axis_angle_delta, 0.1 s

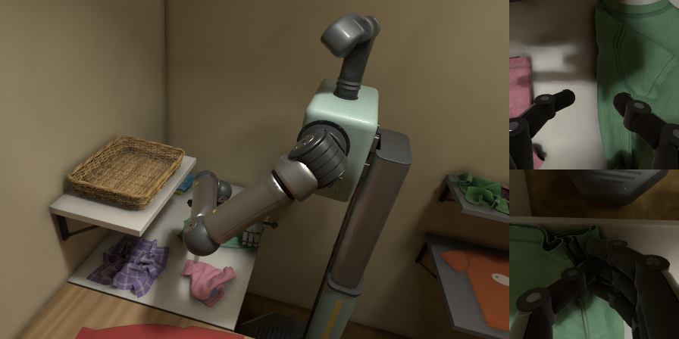R 261 -66 833, 0 0 -100, -19 98 0, 0, tips 0 -6 145, 23 3 146, 0 8 148, -23 3 146. L 431 21 904, 26 -11 -96, 6 -99 13, 36, tips 0 28 145, 23 -103 129, 0 -26 146, -23 -101 131. Base. Camera 49 944 1833, 20 -82 -53, -94 -31 13

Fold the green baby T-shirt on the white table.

right position: 0.0 -0.1 0.0; rotation: -0.79 0.11 0.61 0.2; gripper: 0.0; thumb: 0.0 0.9 -0.4; index: 0.0 -0.7 -0.2; middle: 0.0 -1.0 -0.3; ring: 0.0 -0.5 -0.1
left position: 0.0 -0.1 0.0; gripper: 3.6; thumb: 0.0 0.0 0.0; index: 0.0 0.0 0.0; middle: 0.0 0.0 0.0; ring: 0.0 -0.2 -0.2
base: 0.0 0.0 0.0
